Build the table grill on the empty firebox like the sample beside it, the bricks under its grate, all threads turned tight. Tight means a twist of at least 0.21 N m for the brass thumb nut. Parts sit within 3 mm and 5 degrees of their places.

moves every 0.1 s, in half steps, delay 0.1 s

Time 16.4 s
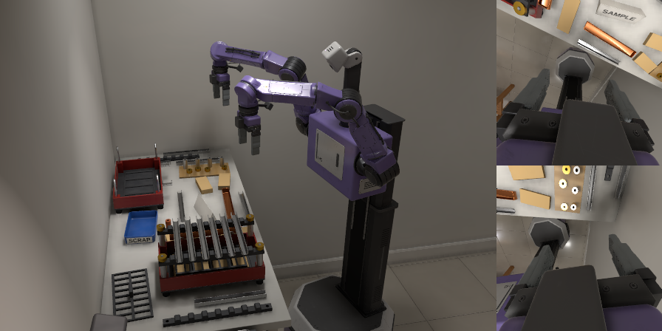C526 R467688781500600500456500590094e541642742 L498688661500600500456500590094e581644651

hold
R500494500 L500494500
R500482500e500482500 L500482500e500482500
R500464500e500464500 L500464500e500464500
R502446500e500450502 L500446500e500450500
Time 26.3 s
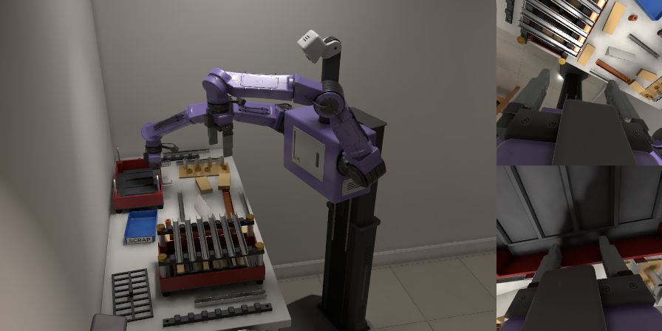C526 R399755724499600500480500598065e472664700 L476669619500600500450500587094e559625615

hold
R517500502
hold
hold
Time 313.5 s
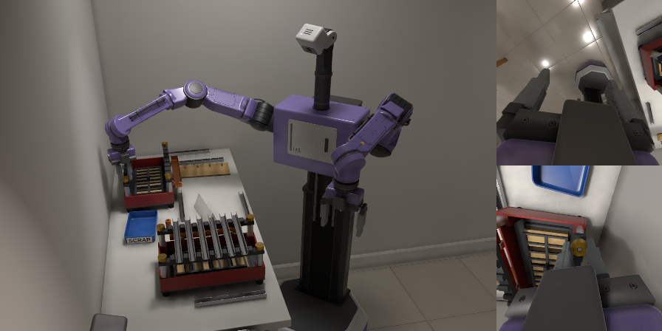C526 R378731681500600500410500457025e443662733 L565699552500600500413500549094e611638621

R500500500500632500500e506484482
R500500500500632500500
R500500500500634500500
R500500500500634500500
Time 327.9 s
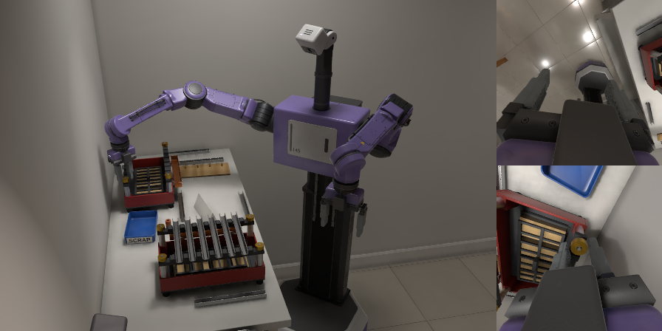C526 R378731681500600501426501432034e442664733 L565699552500600500413500549094e611638621

R500500500500538500500
R500500500500574500500
R500500500500606500500
R500500500500626500500e508482488
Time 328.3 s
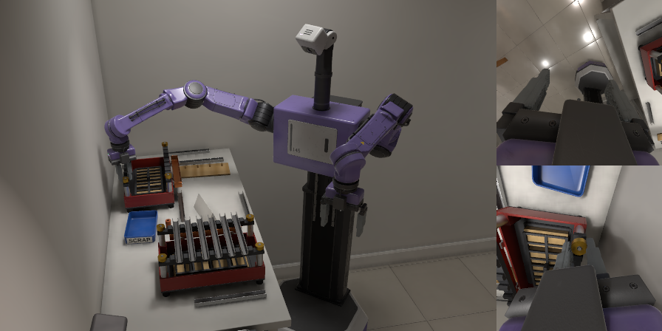C526 R378731681500600500410501457025e443663733 L565699552500600500413500549094e611638621

R500500500500632502500
R500500500500634502500
R500500500500634500500
R500500500502634500500
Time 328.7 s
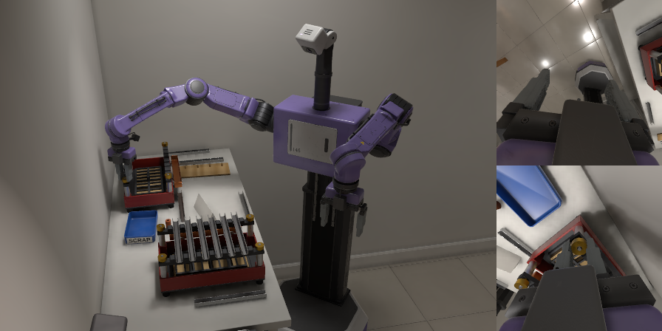C526 R378731681500600500407500537025e444659730 L565699552500600500413500549094e611638621

R498500500502632500500e509486475
R498500500502632500500
R498500500500634502500
R498500500502634502500
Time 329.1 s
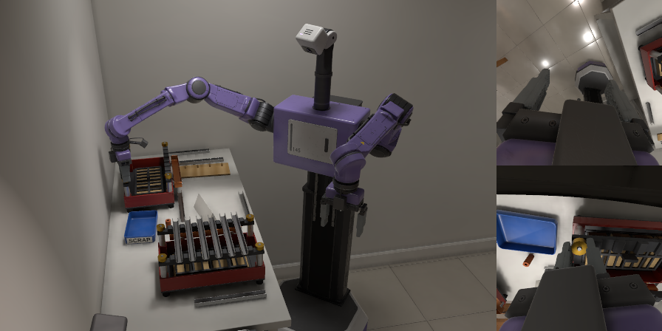C526 R378731681501600500466500594025e446656726 L565699552500600500413500549094e611638621

R498500500502634502500
R498500500502632500500
R498500500500634500500e512492473
R498500500502634500500
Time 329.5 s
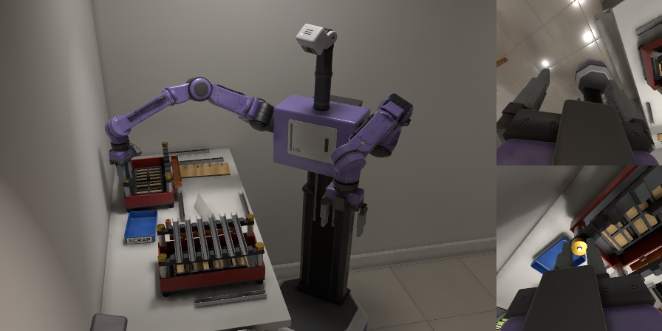C526 R378731681501600500547500588025e449653720 L565699552500600500413500549094e611638621

R498500500502634502500
R498500500502632502500
R498500500502624502500
R498500502500586500500
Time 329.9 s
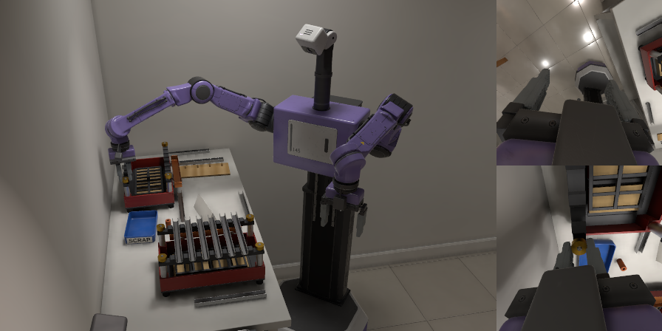C526 R378731681500600500597500523025e451652714 L565699552500600500413500549094e611638621

R498500502500542500500
hold
hold
hold
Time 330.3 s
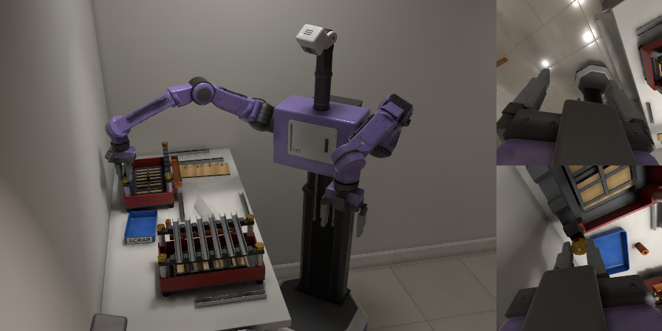C526 R378731681500600500600500495025e452652712 L565699552500600500413500549094e611638621

R498500500502484500510
R498500500500462500509
R500500500500424500500e491500523
R500500502500392500500
R502500500500372500500
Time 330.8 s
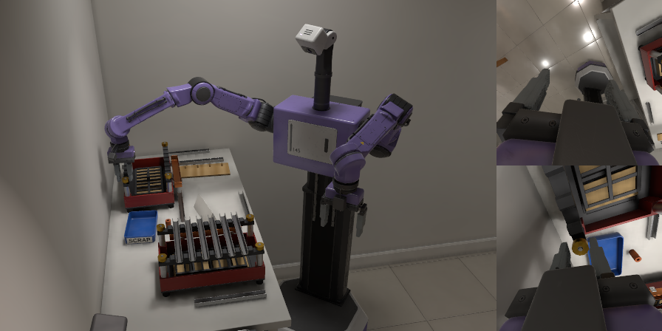C526 R378731681501600500599499516034e451652713 L565699552500600500413500549094e611638621

R500500502500366500500
R500498500498364500500
R500498500498364500500
R502500500500364500500
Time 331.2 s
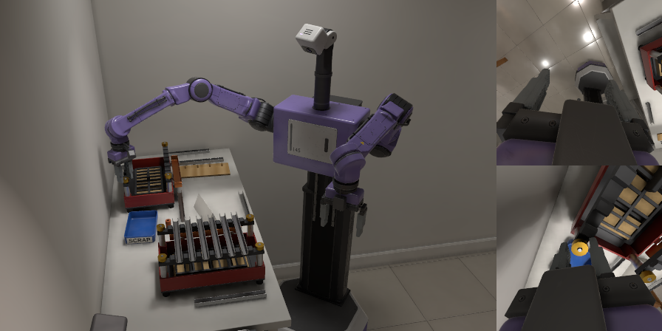C526 R378731681500600500555500583034e449653719 L565699552500600500413500549094e611638621

R502500500500364500500e485516532
R502500500500364500500
R500500500500364500500
R500500500500364500500
